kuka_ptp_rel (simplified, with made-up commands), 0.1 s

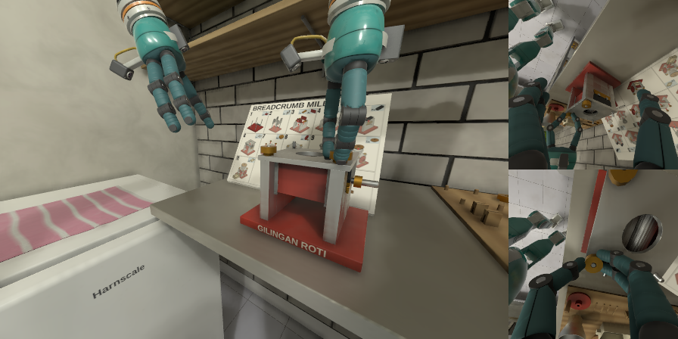R joints 99 78 -72 123 -73 90 -76, 370 -216 155, 0 0 -100, 80 -61 0, 16, tips 0 -18 145, 12 13 146, -12 17 147. L joints 107 33 -72 63 -61 84 34, 516 -43 196, -14 -40 -91, 94 -34 0, 126, tips 0 75 146, 12 -74 146, -12 -74 147. Torso joints 480. Base. Head -20 14. Camera 196 -32 185, 91 -33 -24, -34 -94 0

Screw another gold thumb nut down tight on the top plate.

R: PTP_REL {A1 0.57, A2 0.19, A3 -0.70, A4 0.11, A5 -0.01, A6 -0.42, A7 11.30}
R: GRIP(0.9)
R: SET_thumb({thumb_x 0.0, thumb_y 2.0, thumb_z -1.0})
R: SET_index({index_x 0.0, index_y -1.1, index_z 0.1})
R: SET_middle({middle_x 0.0, middle_y -1.1, middle_z 0.0})
L: PTP_REL {A1 0.01, A2 0.02, A3 0.00, A4 0.06, A5 0.00, A6 -0.02, A7 0.04}
